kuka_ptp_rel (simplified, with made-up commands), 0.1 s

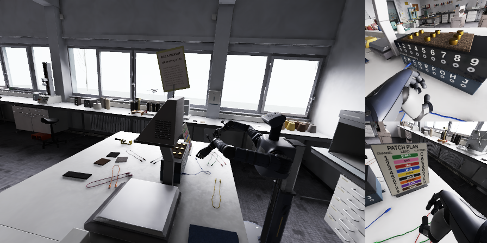R joints 124 89 -104 131 -110 82 -77, 460 -361 212, 30 37 -88, 64 -76 -10, 7, tips 18 31 107, 18 63 108, 6 43 74, -10 40 66, -22 39 60. L joints 95 -1 -100 82 -128 91 -34, 608 -87 104, 37 -29 -88, -64 -77 -1, 7, tips 17 -31 106, 18 -63 108, 6 -44 74, -10 -41 66, -22 -39 59. Torso joints 724. Base. Camera 594 1212 761, 14 -96 -25, -98 -16 7

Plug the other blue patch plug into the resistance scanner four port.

R: PTP_REL {A1 0.11, A2 -0.03, A3 0.13, A4 -0.12, A5 0.20, A6 0.13, A7 -0.14}
R: GRIP(6.8)
L: PTP_REL {A1 -1.86, A2 -2.60, A3 1.98, A4 -3.42, A5 -2.19, A6 -1.74, A7 -4.51}
L: GRIP(6.5)
SET_torso({t1 -1.4})
